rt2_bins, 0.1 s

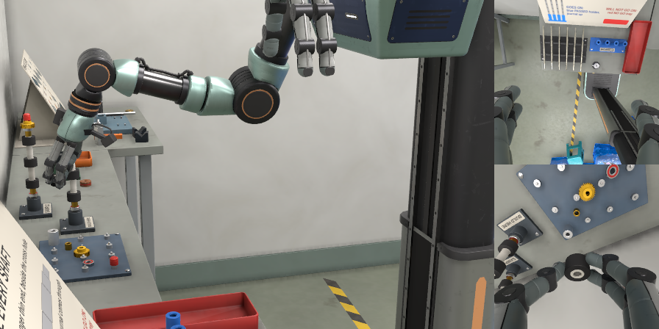R 558 -359 1014, 34 -16 -93, 43 90 0, 22, tips 0 -21 146, 12 19 147, -12 19 147. L 314 327 1339, 0 0 -100, 0 -100 0, 126, tips 0 75 145, 12 -74 147, -12 -74 147. Base. Camera 574 1058 1436, -26 -92 -28, -96 27 0

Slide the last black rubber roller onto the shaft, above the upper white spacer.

0 125 116 141 128 128 122 241 128 128 128 128 128 128 128 128 128 128 128 128 128 128 128 0 128 128 128 128 128 128 128 128 128 128 128 128
